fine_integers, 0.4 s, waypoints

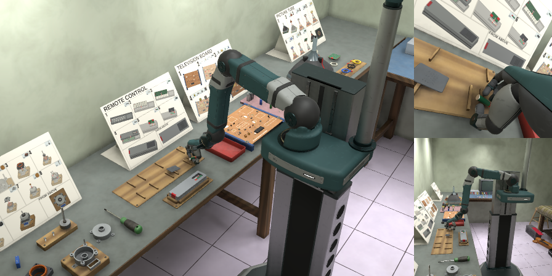R 1 -538 -2, 14 -9 -99, -35 -94 3, 11, tips 18 28 106, 17 66 108, 6 44 74. Base. Camera 1327 670 1369, -63 -53 -57, -65 76 1
78,-53819,-228,30226,-5464,2425,1134,1755,2849,10613,1748,6603,10756,648,4363,7436,0,0,0

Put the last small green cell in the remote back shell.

60,-53814,-210,30218,-5452,2429,411,1755,3249,10613,1845,6011,10766,647,4375,7380,-12,0,0
